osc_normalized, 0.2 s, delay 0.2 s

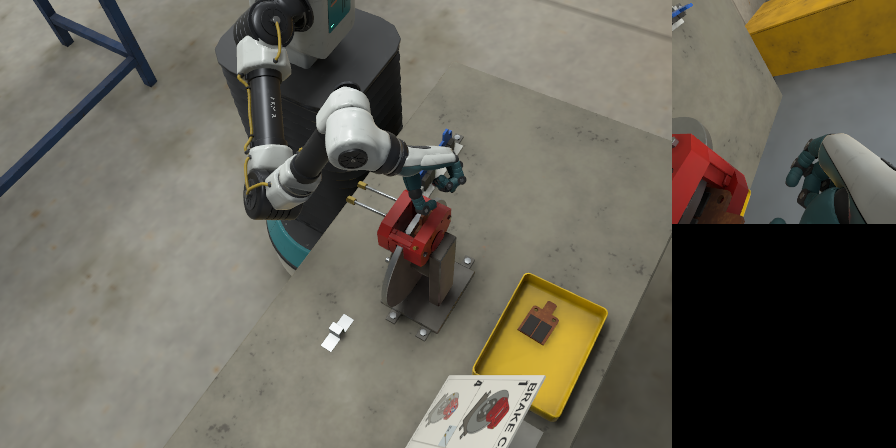R 536 -333 1065, 55 -16 -82, 24 97 -3, 18, tips 17 23 107, 17 70 107, 6 44 74, -10 40 66, -21 39 59. Base. Camera 792 -846 1950, -38 37 -85, 82 55 -13

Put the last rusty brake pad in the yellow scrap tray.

[-0.025, -0.048, -0.025, 0.018, 0.008, 0.107, 0.61, 0.000, 0.000, 0.000, 0.000, 0.000, 0.000, 0.000, 0.000, 0.000, 0.000, 0.000, 0.000, 0.000, 0.000, 0.000, 0.000, 0.000, 0.000]
